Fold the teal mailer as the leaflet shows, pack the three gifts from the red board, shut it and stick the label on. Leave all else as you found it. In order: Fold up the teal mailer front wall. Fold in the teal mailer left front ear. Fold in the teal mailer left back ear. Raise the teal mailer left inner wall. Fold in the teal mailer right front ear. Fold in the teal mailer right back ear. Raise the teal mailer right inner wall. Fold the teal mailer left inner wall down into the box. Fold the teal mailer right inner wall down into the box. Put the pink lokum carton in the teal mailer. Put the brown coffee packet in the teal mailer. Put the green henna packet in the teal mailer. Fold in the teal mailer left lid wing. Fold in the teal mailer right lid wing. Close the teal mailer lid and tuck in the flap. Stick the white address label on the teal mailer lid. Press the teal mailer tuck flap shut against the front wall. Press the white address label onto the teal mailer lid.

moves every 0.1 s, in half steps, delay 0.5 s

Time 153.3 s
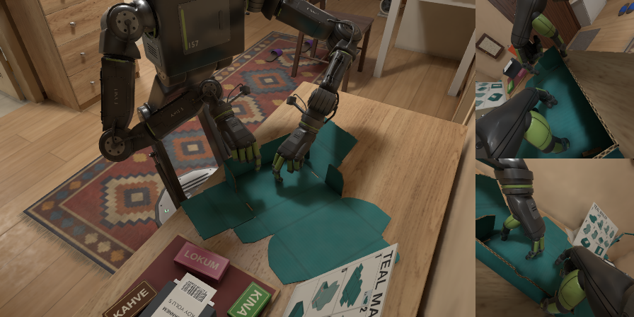C542 R502672440511598485559482421050t515502623i515589624m506544574r490540567l479539560e412655446 L534685445505600493580500560071t515496624i524411626m506410625r490460566l479461560e579619530

R484474442503454505500t501499501i501489486
R483502413501446504500t501508500i500491499m500500499r500501498l500500499
R479518398501442502500t501501497i500502499m500499500r500500499l500499500 Li503489498
R477520395501440502500t501506491i500499492m500500501
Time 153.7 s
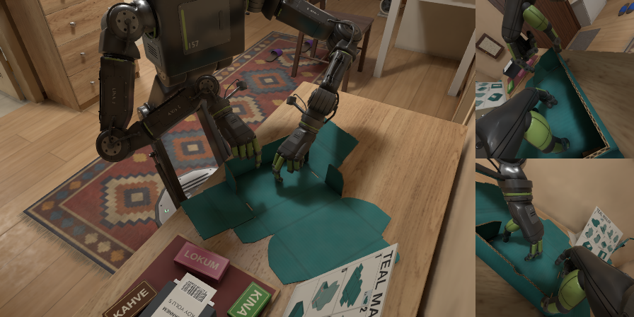C542 R501667441511599488567484427047t514504623i515589624m506544574r490540567l479539560e410652443 L534685445505600493580500560071t515496624i524411626m506410625r490460566l479461560e579619530

R479522396501442502500t501507483i500500492m500500501
R485526397501444502500t500506487i500498492
R496536402500444502500t499501493i500498497
R511548410500444502500t499500502i500497499 Lt499500500
